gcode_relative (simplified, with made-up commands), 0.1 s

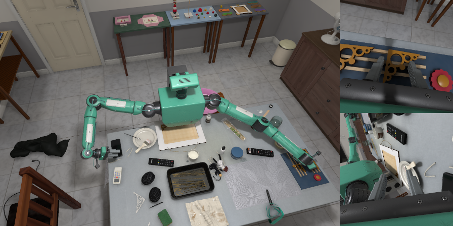R 320 -518 181, -11 88 -47, 5 -47 -88, 42. L 579 933 28, -3 69 -73, 100 4 0, 52. Base. Camera 1052 -238 1545, -60 9 -80, 16 99 -1

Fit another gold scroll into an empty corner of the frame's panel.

T2 G91 G1 X0.0 Y0.0 Z0.0 A0.0 B0.0 C0.0 S36.8
